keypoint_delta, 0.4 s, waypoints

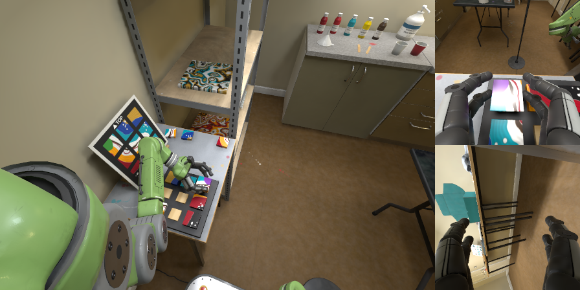R 230 912 -210, -7 36 -93, 3 93 36, 126, tips 18 -74 147, 18 74 147, -18 74 147, -18 -74 147. L -51 734 397, 76 61 -22, -28 -1 -96, 51, tips 18 33 146, 18 -34 147, -18 -34 147, -18 34 147. Base. Head 20 51. Camera 1652, 0 78 63, 100 0 0

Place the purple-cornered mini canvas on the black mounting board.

R500500500500500500500500500 L502511500500499498501500498t500500500i500500500m500506499r500494499 B500500500 E499500
